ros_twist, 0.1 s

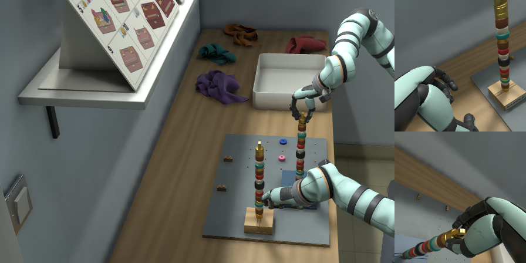R 502 4 290, 0 0 -100, 88 -48 0, 17, tips 13 24 104, 18 54 105, 3 54 105. L 543 294 196, -1 -42 -91, -100 2 0, 29, tips 13 -11 91, 13 -68 91, 5 -37 62. Base. Camera 516 1463 1176, 17 -83 -54, -98 -17 -5

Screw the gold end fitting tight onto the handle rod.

right_twist: {linear: {x: -0.011, y: 0.000, z: -0.003}, angular: {x: 0.06, y: 0.01, z: 1.83}}
right_gripper: {position: 0.020}
right_thumb: {thumb_x: -0.005, thumb_y: -0.020, thumb_z: 0.005}
right_index: {index_x: 0.000, index_y: 0.019, index_z: 0.003}
right_middle: {middle_x: 0.000, middle_y: 0.000, middle_z: 0.000}
left_twist: {linear: {x: 0.000, y: 0.000, z: 0.000}, angular: {x: 0.00, y: 0.00, z: 0.00}}
left_gripper: {position: 0.029}
left_thumb: {thumb_x: 0.000, thumb_y: 0.000, thumb_z: 0.000}
left_index: {index_x: 0.000, index_y: 0.000, index_z: 0.000}
left_middle: {middle_x: 0.000, middle_y: 0.000, middle_z: 0.000}
cmd_vel: {linear: {x: 0.000, y: 0.000}, angular: {z: 0.00}}
